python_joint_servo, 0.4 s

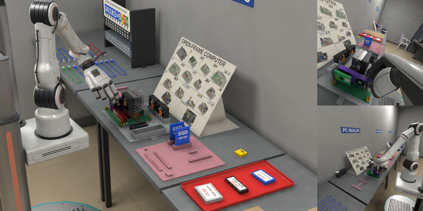R joints -42 -3 138 -66 87 142, 400 69 883, 33 -10 -94, -11 -99 6, 11, tips 22 50 176, 34 83 178, 10 82 177, -15 61 79, -31 59 72. Torso joints 434. Base. Camera -630 -1909 1888, 50 76 -42, 84 -55 0
arm.servo_j([-0.733, -0.045, 2.411, -1.159, 1.510, 2.479])
arm.gripper.move(0.011)
arm.move_thumb(0.022, 0.050, 0.176)
arm.move_index(0.034, 0.083, 0.178)
arm.move_middle(0.010, 0.082, 0.177)
arm.move_ring(-0.015, 0.061, 0.079)
arm.move_little(-0.031, 0.059, 0.072)
torso.move(0.434)
base.move(0.000, 0.000, 0.000)

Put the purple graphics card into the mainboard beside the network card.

arm.servo_j([-0.734, -0.042, 2.411, -1.163, 1.508, 2.486])
arm.gripper.move(0.012)
arm.move_thumb(0.022, 0.049, 0.176)
arm.move_index(0.034, 0.084, 0.178)
arm.move_middle(0.010, 0.083, 0.177)
arm.move_ring(-0.014, 0.060, 0.079)
